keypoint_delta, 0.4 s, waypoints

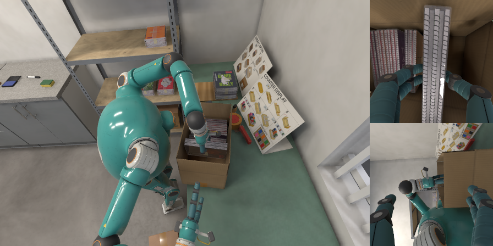R -12 674 219, 28 0 96, 0 100 0, 126, tips 0 -75 146, 12 74 146, -12 74 147. L 35 767 483, 17 97 16, -20 19 -96, 31, tips 0 28 144, 12 -20 146, -12 -20 146. Base. Camera 1015, -7 78 63, 100 9 0

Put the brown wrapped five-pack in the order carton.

R499500500502504499503495499t500500500i500500500m500500500 L499575514505497516499503488t500478492i500517494m500520492 B500500500
